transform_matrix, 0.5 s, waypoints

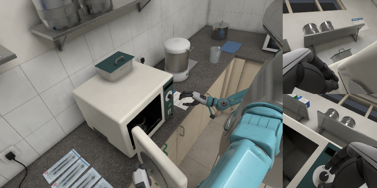R 430 -76 226, 81 34 -48, 48 11 87, 32, tips 15 23 124, 21 70 125, 4 70 125. L 323 412 308, 53 -62 -58, -61 19 -77, 0, tips 15 -41 124, 21 -51 126, 4 -49 125. Camera 41 623 1002, 55 -52 -66, -75 -64 -12
right matrix: -0.349 0.477 0.807 0.430 0.934 0.105 0.342 -0.076 0.078 0.873 -0.482 0.226; gripper: 0.032; thumb: 0.015 0.023 0.124; index: 0.021 0.070 0.125; middle: 0.004 0.070 0.125
left matrix: -0.585 -0.612 0.533 0.323 -0.762 0.190 -0.619 0.412 0.278 -0.768 -0.578 0.308; gripper: 0.000; thumb: 0.015 -0.041 0.124; index: 0.021 -0.051 0.126; middle: 0.004 -0.049 0.125

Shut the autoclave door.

right index: 0.021 0.070 0.126
left matrix: -0.601 -0.601 0.528 0.314 -0.754 0.206 -0.624 0.386 0.266 -0.773 -0.577 0.308; thumb: 0.015 -0.044 0.124; index: 0.021 -0.048 0.125
